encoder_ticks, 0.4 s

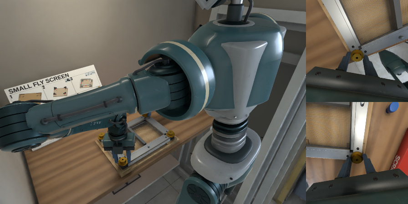R joints 58 16 -82 87 -121 87 149, 426 -20 878, 0 0 -100, 98 20 0, 35. L joints 82 65 -127 132 -126 61 -148, 264 256 878, 0 0 -100, -71 -70 0, 39. Torso joints 498. Base. Camera -208 524 1479, 61 -58 -54, -71 -71 -4
2704,2230,1113,3041,674,3037,3740,35,2976,2791,605,3551,613,2746,366,39,498,0,0,2048

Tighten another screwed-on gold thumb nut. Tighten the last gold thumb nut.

2722,2232,1094,3045,691,3028,3608,35,2955,2799,632,3554,613,2759,500,35,498,0,0,2048
